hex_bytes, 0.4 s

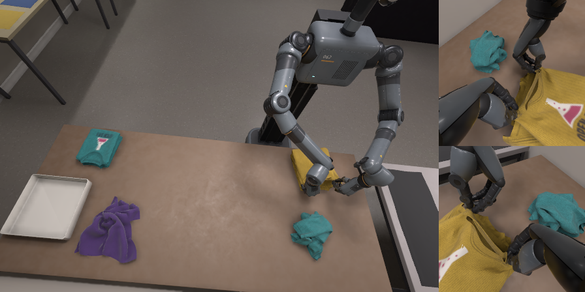R 550 1019 366, 5 82 57, 36 52 -77, 0, tips 16 47 120, 24 53 123, 6 58 125, -13 51 121. L 692 985 367, 2 81 59, 48 -53 70, 0, tips 16 -44 122, 24 -57 125, 6 -56 125, -13 -49 121. Base. Camera 1085, 6 87 49, 100 -7 0

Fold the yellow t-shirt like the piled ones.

82E79D776800800800FFF8008008008008008008008008008008008008098167E4800800800FFF800800800800800800800800800800800800800800800
